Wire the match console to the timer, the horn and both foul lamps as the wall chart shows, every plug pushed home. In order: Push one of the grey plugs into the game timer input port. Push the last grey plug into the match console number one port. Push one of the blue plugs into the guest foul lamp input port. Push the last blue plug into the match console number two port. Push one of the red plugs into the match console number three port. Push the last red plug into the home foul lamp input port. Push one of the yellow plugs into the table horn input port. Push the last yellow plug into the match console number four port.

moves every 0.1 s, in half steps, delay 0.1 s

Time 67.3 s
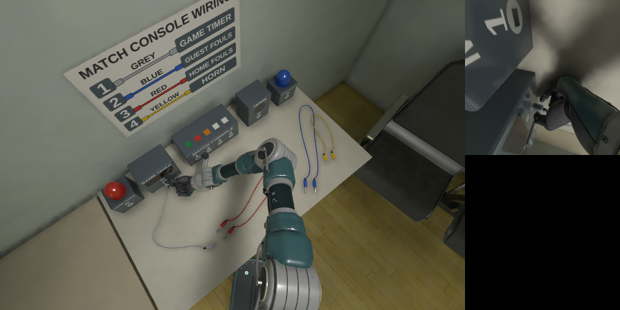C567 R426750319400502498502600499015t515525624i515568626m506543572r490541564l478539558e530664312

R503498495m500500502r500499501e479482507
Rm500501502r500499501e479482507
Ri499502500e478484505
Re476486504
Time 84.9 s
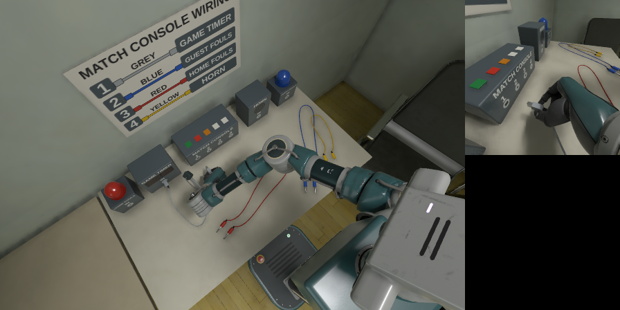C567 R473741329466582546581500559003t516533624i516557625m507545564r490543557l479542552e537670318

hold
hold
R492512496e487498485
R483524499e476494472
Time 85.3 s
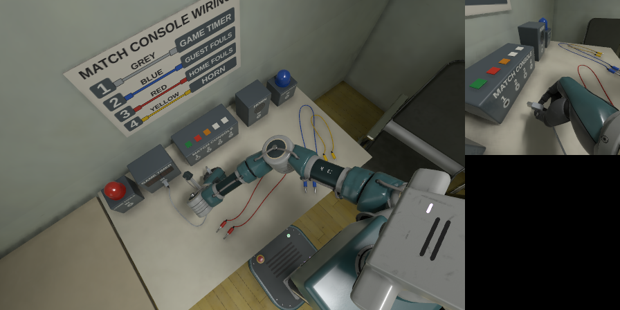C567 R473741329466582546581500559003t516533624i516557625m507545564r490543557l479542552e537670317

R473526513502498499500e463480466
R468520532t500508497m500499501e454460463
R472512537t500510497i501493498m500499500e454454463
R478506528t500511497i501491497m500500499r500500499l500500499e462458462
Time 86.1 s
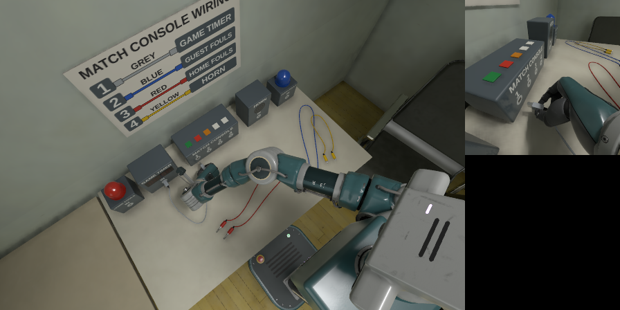C567 R465747335466582546580499560002t516534624i516557625m507545563r490543557l478542551e524660306

Rt501505499i501495499
R502498499m500500501r500500501l500500501
Rm500500502
hold
hold
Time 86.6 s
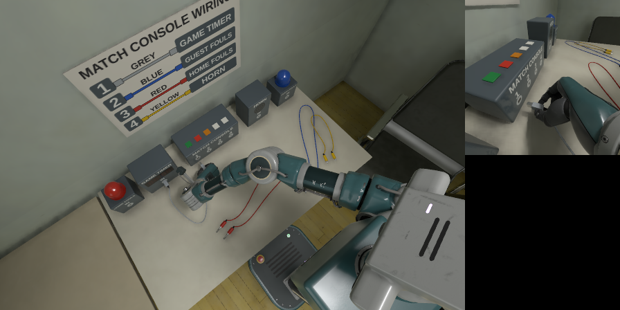C567 R465747336466582546580499560003t516534624i516558626m507545564r490543557l478542552e525660306

R502498499
hold
R502498499501500502500
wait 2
R504500501494500508500
R507500502487502517500e526494546
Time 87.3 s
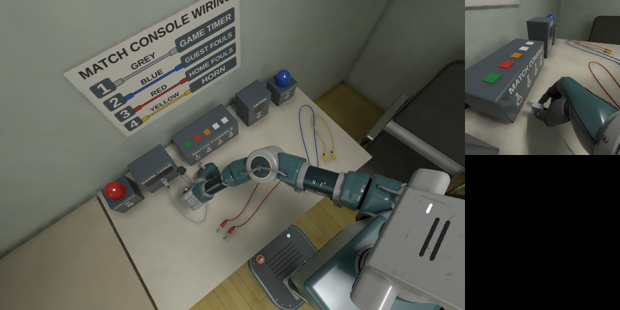C567 R465747336466582546580500560003t516534624i516558626m507545565r490543557l478542552e525660306

R510500505478502528500e546496575
R512502504472500535500e568506589
R511500507468500544500t500506498i501493497
R510500505464500550500t500507498i501491497
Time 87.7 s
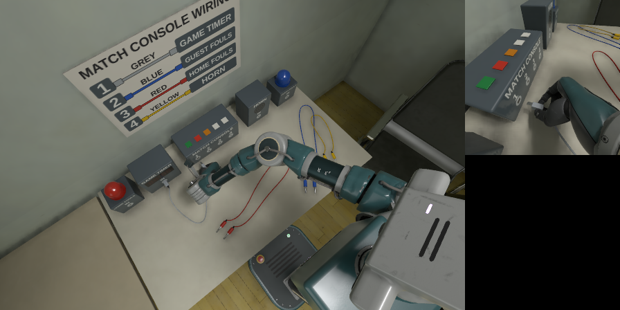C567 R466747336449579534578525557003t516534624i516558626m507545565r490543558l478542552e537659324

R508500506462500551500t500509497i501491497m500500499r499500499
R508502504462500551500t501511497i502490497l500500499
R508504504462500551500t501512496i502488496m500500498
R509506503462500551500t501513496i502487495r500501499
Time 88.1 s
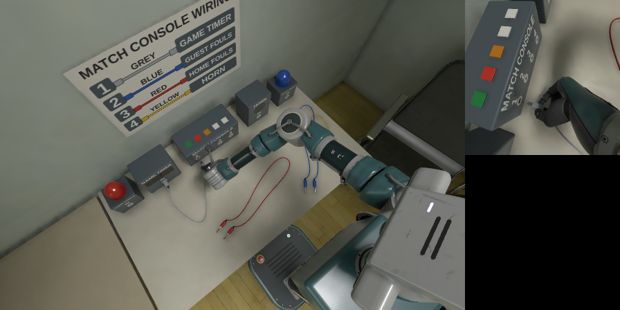C567 R466747337424563516563564545002t516534624i516557626m507545564r490542557l478542552e554659338

R507508502462500551500
R504510501462498551500
R504512499463498548500
R502512499465498546500
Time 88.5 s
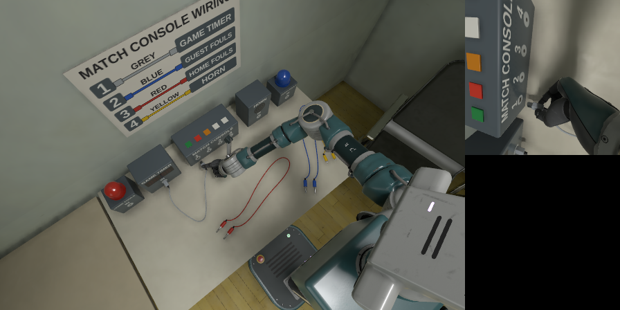C567 R466747338408540504539588527002t516534624i516557625m507545563r490543556l478542551e567664342

R502512499469500540500
R502510499475500534500
R503508497483500525500
R501506497487500517500t502511496i502489496
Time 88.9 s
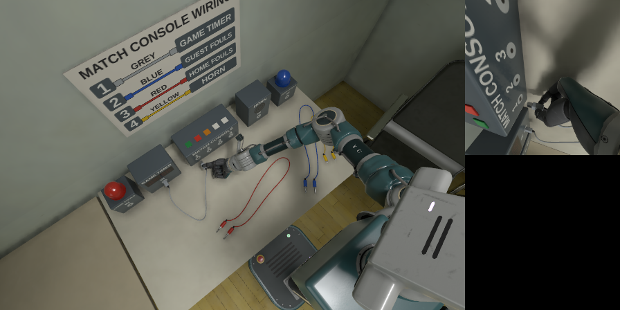C567 R466748338401513498513599506002t516534624i516557625m507545563r490543556l478542551e579674341

R501502497493500511500t501510497i501491497
Rt501505499i501495499
Rm500500501r500499500
Ri501494498r500499501l501500501
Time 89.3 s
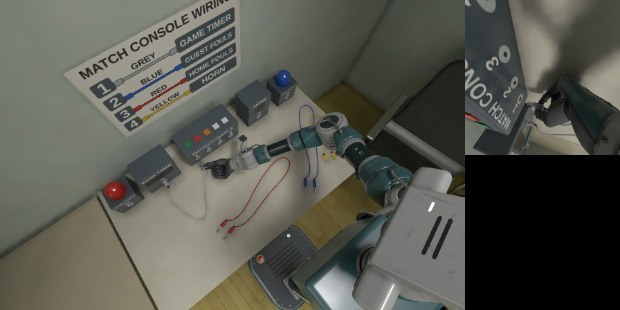C567 R466748338400504498504600501002t516534624i516557626m507545563r490543556l478542551e582678340

Rm500500502
hold
hold
hold
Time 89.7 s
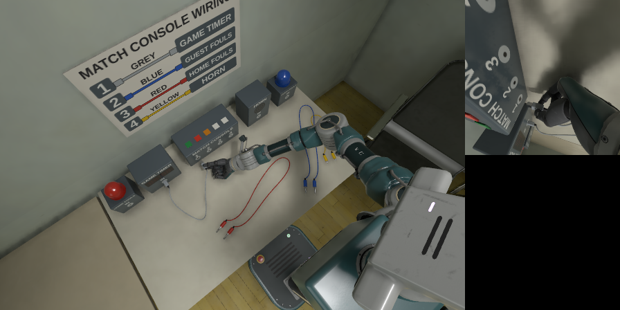C567 R466748338400504498504600501003t516533624i516557626m507545565r490542557l478541552e582678340

hold
R499500496
hold
R499500496
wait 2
R494506506498500501500
R486512515497500503500
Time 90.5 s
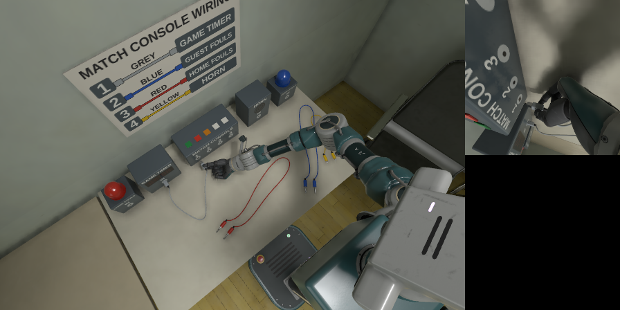C567 R466748338400504498504600501003t516533624i516557626m507545565r490542557l478542552e582678340

R484510520
R486506515499500503500
R492500509
hold
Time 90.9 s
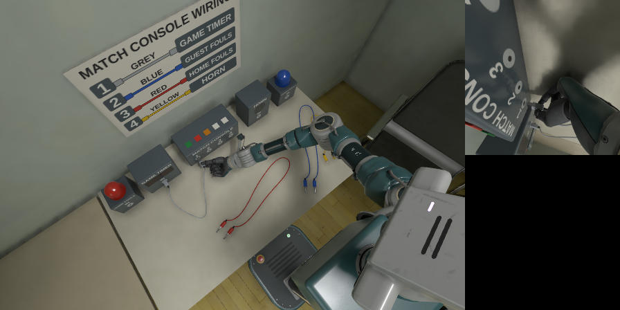C567 R463750341400502498502600499003t516533624i516557626m507545565r490542557l478541552e577677339

hold
hold
R500500500
R498500501
R496500501
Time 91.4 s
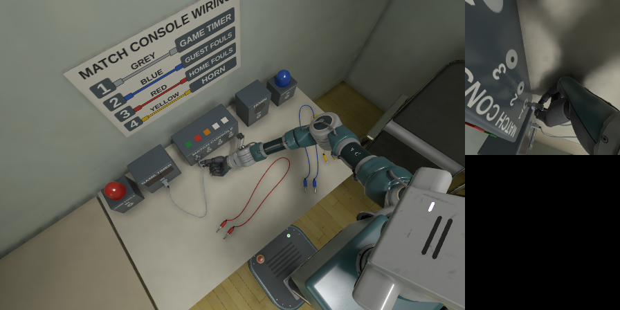C567 R463750342400502498502600499003t516533624i516557626m507545565r490542557l478541552e576676339

hold
R498498501
hold
R498498501
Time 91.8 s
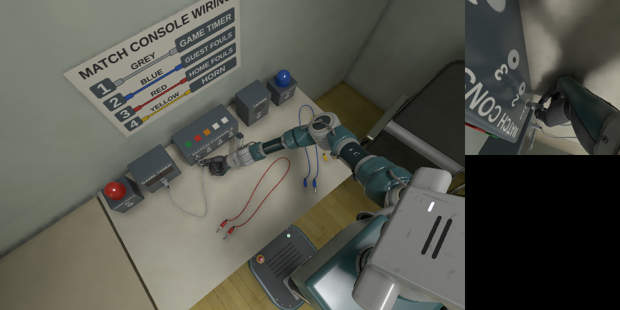C567 R462750343400502498502600499003t516533624i516557626m507545565r490542557l478542552e575676340

R498500501
R498500501
R498500501
hold
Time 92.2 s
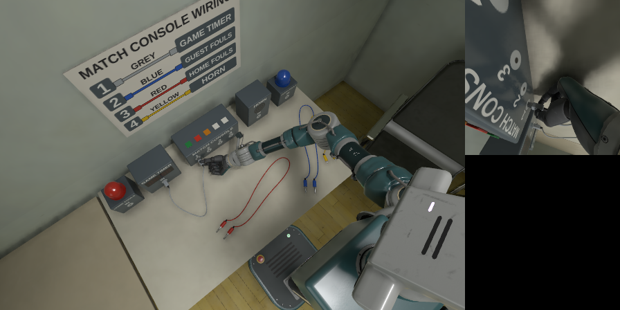C567 R462750343400502498502600499003t516533624i516557626m507545565r490542557l478541552e575675339

R498498501
R499498498
hold
hold
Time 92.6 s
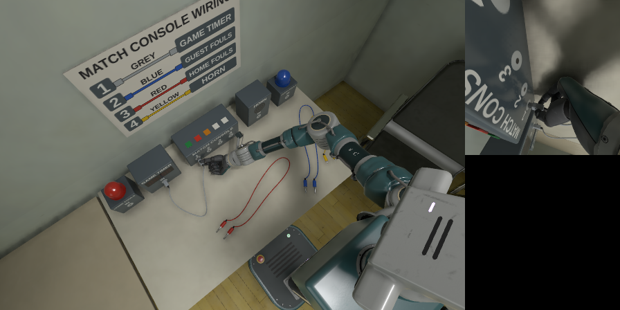C567 R462750343400502498502600499003t515533624i516557626m507545565r490542557l478541552e574675340

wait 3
R499498498499498503500t502508498i501493498r500500501l500499501
R497498499t502512496i502489496
R496498501499500498500t502513495i502487495m500500499r500500499l500500499
R497498503503500495500t502514495i502485494r500501498
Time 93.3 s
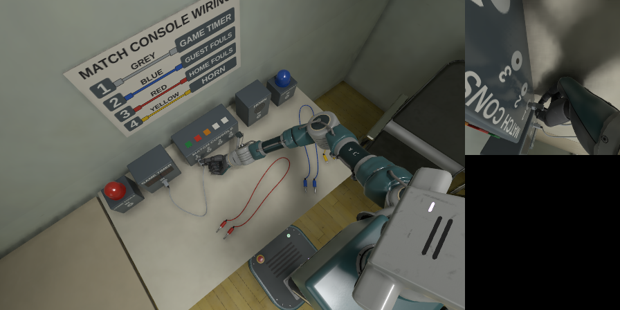C567 R462750343400501497501600498002t516534624i516557626m507545565r490542558l478541553e574675340

R495498504t503517494i503482493m500500498
R495500504500500500500t503520492i504480491
Rt504523491i505477490l500501500
Rt504525489i505474487
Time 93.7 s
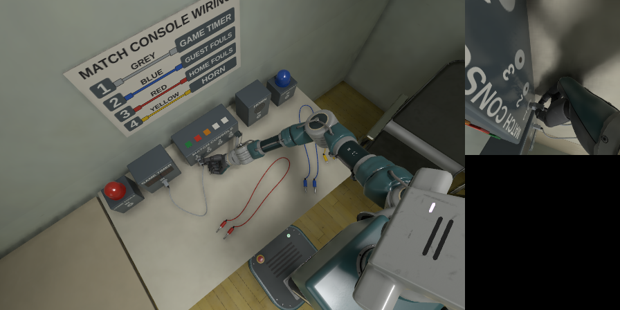C567 R461750344400503497503600499001t515535623i516557625m507545563r490543556l478541551e572673340

Rt505528488i506472486
hold
hold
R496494506
R491492509
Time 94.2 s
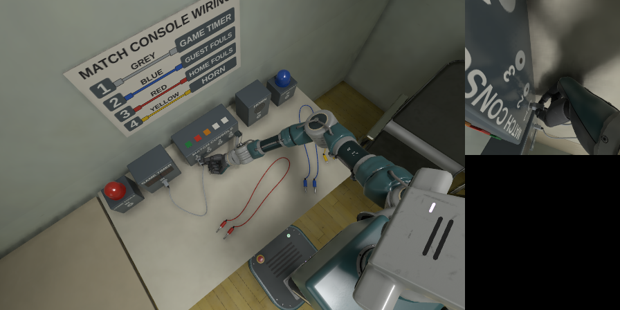C567 R461750344400503497503600498001t515535624i516557625m507545563r490543556l478542551e572673340

R487492513
R488494515
R487494517
R487494517
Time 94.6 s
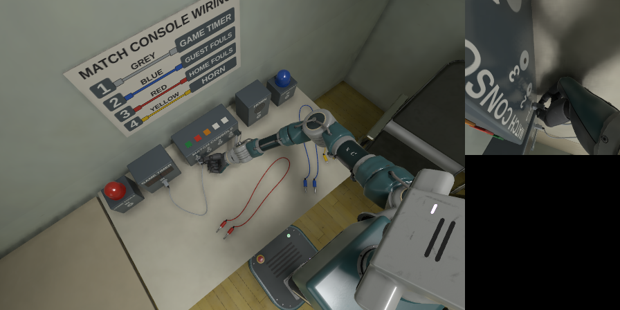C567 R460750346400503497503600498000t515536623i516557625m507545563r490543556l478542551e570671340

hold
hold
hold
R494498502t504514495i503485494
R499500496t501500500i500499500
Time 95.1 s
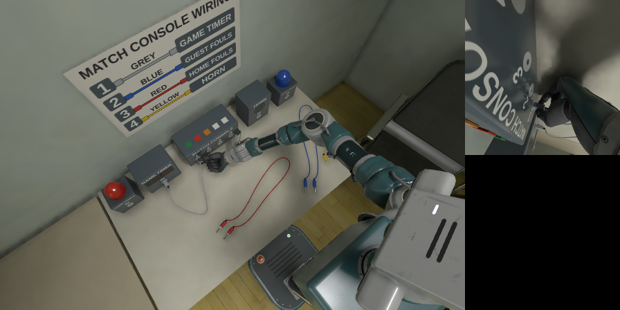C567 R460750346400503496503600498000t514536623i516557625m507545563r490543556l478542551e568670340

R501500496t500499500i500501500
R503500497t500499500i500502500
R509498495t500499500i500502500
R518498496t500498500i499502500
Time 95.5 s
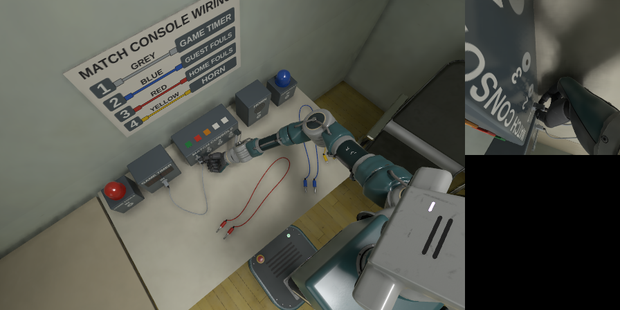C567 R460750346400502497503600498004t514533624i516559626m507545563r490543556l478542551e571672340

R532498496t500492500i499508500m500499504r500498503l501498502
R543498496503500497500t500494500r500499503l500499503
R547492495511500488500m500498505r500498506l501498505
R542484492521498474500t501499501m499500506r500499505l500499503
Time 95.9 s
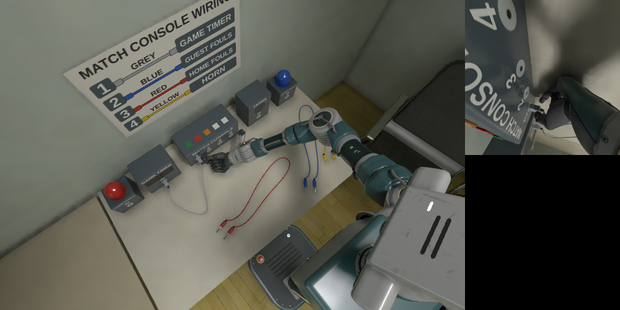C567 R466750346400503497503600499013t514527624i515566626m507544566r490542559l478541553e577673342

R526478489528498463500r500500503e481434525
R512476485534498455500m500501504r500500502l500500502e449420519
R503478484534498451500m500500502r500500502e429422507
R501478485536498450500m500500502e418428496
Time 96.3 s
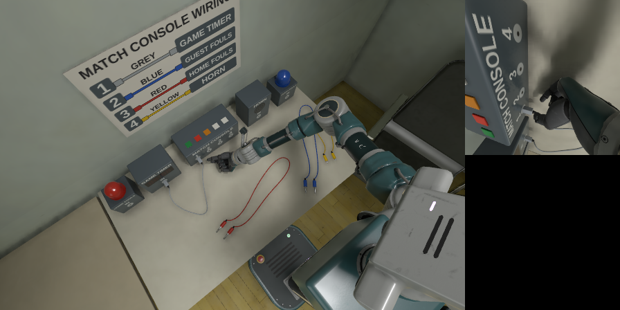C567 R473748344403526499525595516015t515526625i515568626m506544572r490541563l478540557e576662346

R504478486536498450500r500500502l501500502e413432485
R504478486536498450500r500499501e418452477
R501478485536498450500m500500501e431484470
R501480483536500450500e433506463
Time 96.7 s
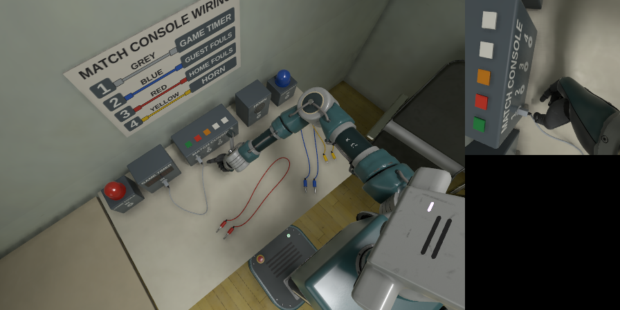C567 R474744342417556507554575538015t515526625i515568626m506543574r490541566l479539559e560649344

R500480481536500450500e429504456
R500482481537498452500e422500448
R498482482535498454500e432512447
R499484484534500457500e444530447
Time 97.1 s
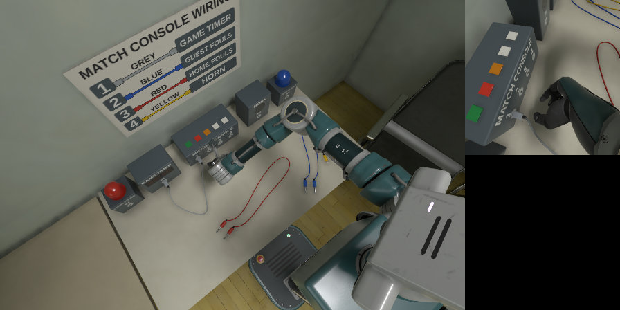C567 R476741340440576523573542554015t515526625i515568626m506543574r490540566l479539559e547649336

R501486485527500461500e460540454
R500488487523500469500e470536460
R501492491518500477500e479528469
R501494491513500483500e483522474
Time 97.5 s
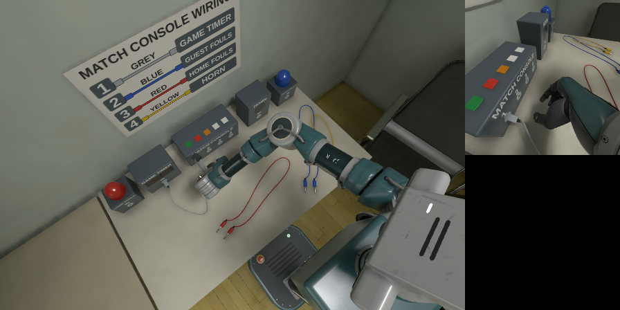C567 R476739338461584538580510559015t515526625i515568626m506543574r490540566l479539559e539655328

R501496496508500491500
hold
hold
hold
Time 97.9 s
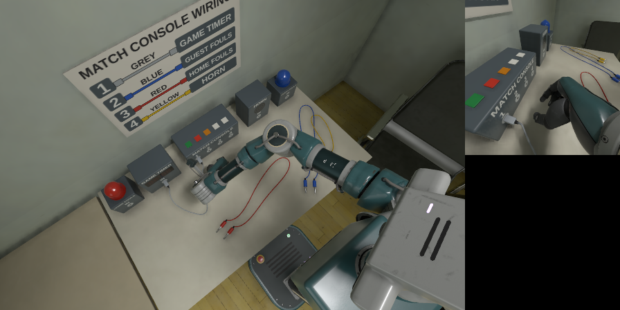C567 R477738338468584543580500560015t515526625i515568626m506543574r490540566l479539559e537658325

hold
Rt500496501i500506501
Rt500484502i499518502
Rt500472500i500528500
Rt500469497i500527497
Rt500478496i501519496
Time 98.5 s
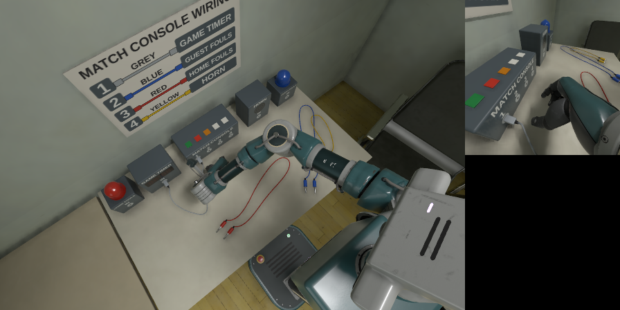C567 R477738338467584543580500560040t515510627i514587628m506543574r490540566l479539559e537657325

hold
hold
hold
hold
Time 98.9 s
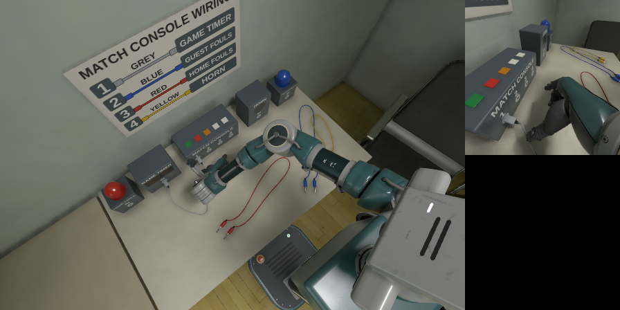C567 R477738338467584543580500560072t515488623i515606624m506543574r490540566l479539559e537657325

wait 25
B499501500
B493508500
B483519500
B475528500
B475527500
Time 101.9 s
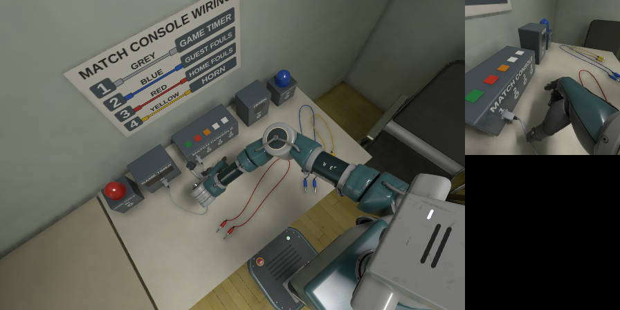C567 R476739333467584543580501560072t515488623i515606624m506543574r490540566l479539559e536657321

B484518500
hold
hold
hold
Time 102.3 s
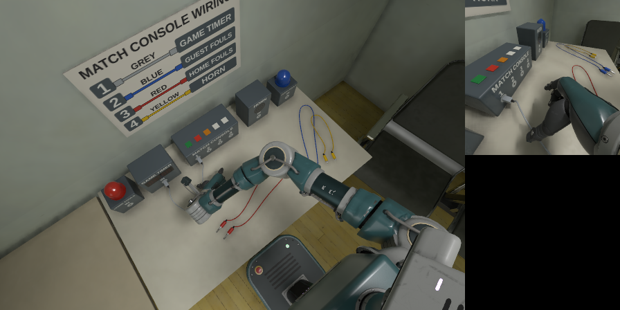C567 R473738322467584544580500560072t515488623i515606624m506543574r490540566l479539559e534658310

hold
hold
hold
hold
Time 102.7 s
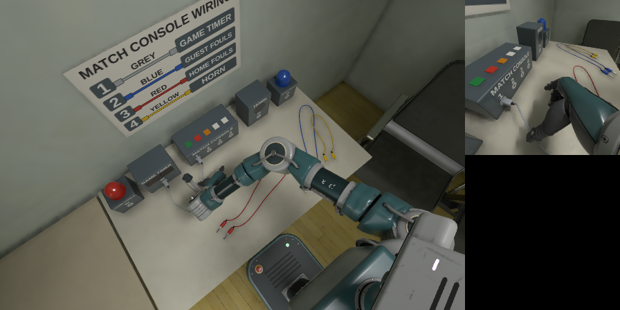C567 R474738324467584543580500560072t515488623i515606624m506543574r490540566l479539559e534657311

hold
hold
hold
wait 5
R510500499500510500500t500509502i500497501e504514499
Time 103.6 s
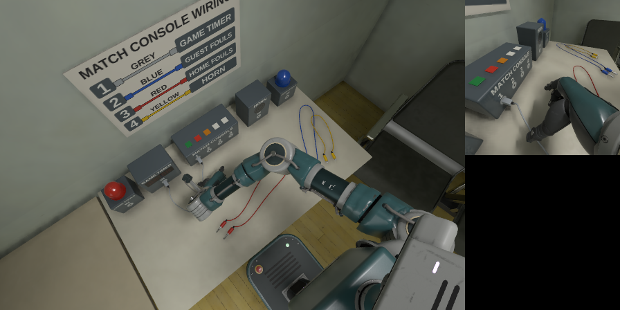C567 R474738324467584543580500560072t515488623i515606624m506543574r490540566l479539559e534657311

R523500499500522500500t500515502i500491502e512532498
R537502498503538501500t500515498i499489501e520548496
R548502499503548501500t500512493i500488499e523558492
R557502500503558501500t500511486i500489492e522556491
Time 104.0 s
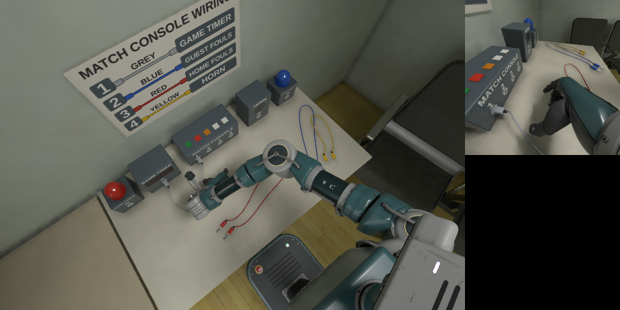C567 R481738324478584550592501540047t515506621i515593625m506543574r490540566l479539559e537666310

R562502503502562499500t501510486i500487485
R564502502504564499500t502510490i501489485
R563502500502566499500t501512495i501490491e505504503
R561502501502566499500t501508498i502490497e503486509
